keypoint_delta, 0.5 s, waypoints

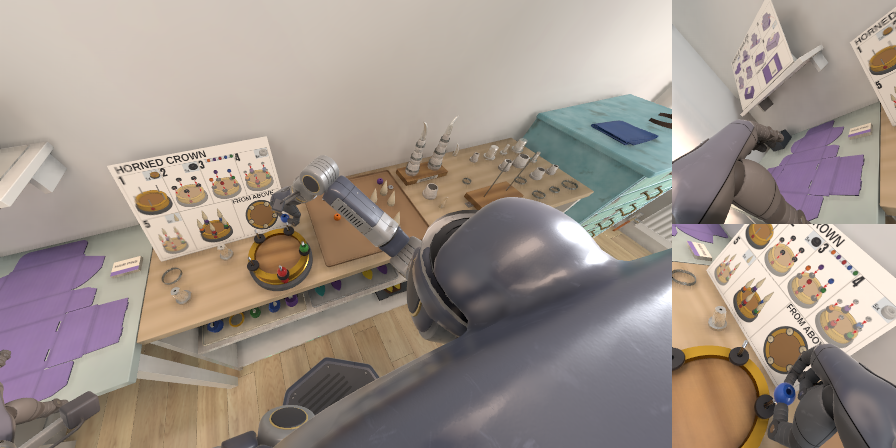R -148 521 425, -7 99 -9, -79 0 61, 10, tips 17 29 106, 18 64 108, 7 45 63, -11 43 56, -22 42 51. L -484 433 21, -46 83 33, 67 56 -49, 96, tips 15 12 123, 21 -106 124, 4 -106 125, -13 -107 122, -28 -104 102. Base. Head -37 52. Camera 634, 0 78 62, 100 0 0

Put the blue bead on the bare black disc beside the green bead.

R501511500491500507508500494t500504498i501493497m500500500r500500500l501500500 L500500500 B500500500
